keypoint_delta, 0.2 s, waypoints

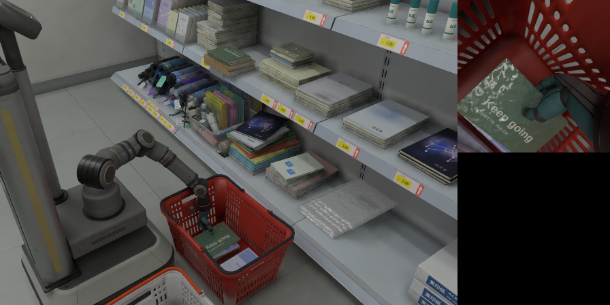R -82 1306 1305, 47 65 -59, -40 76 51, 23, tips 13 23 104, 18 61 105, 3 57 105. Base. Camera 1378, 0 56 83, 100 0 0

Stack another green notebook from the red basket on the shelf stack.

R501488499497505503501496498t500504500i500500500m500496500 B500500500
